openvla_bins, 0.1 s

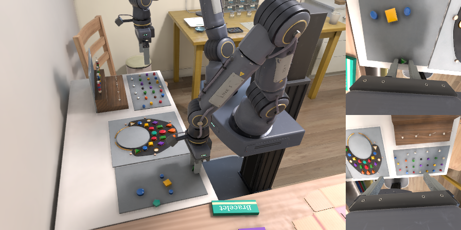R -118 -247 1085, 0 79 61, -26 -59 77, 110. L 76 172 888, 0 79 61, -28 -59 76, 28. Camera 1497, 0 -79 -61

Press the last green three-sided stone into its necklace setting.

128 128 128 128 128 128 255 128 128 128 128 128 128 65
